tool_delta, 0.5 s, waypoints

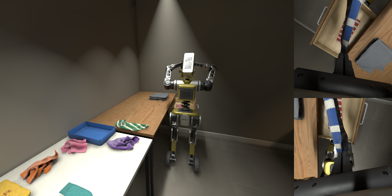R 541 259 1625, 0 100 0, 100 0 3, 2. L 534 261 1868, 0 100 -1, -100 0 -2, 3. Base. Camera 1430, -1 29 96, 100 3 0

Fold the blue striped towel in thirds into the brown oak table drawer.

R499500500500500500498 L500502499500500500497 B529499472
